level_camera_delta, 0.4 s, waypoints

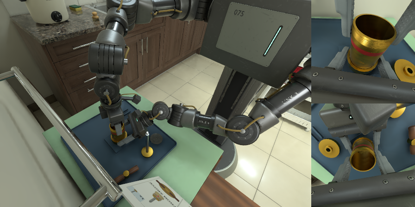R -132 488 364, -1 100 0, 42 0 -91, 57. L -132 559 363, -83 45 -33, -36 0 93, 67. Base. Camera 590, 3 70 71, 100 -4 0

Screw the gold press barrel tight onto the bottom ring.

R500500500500500500515 L500500500500501500488 B500500500
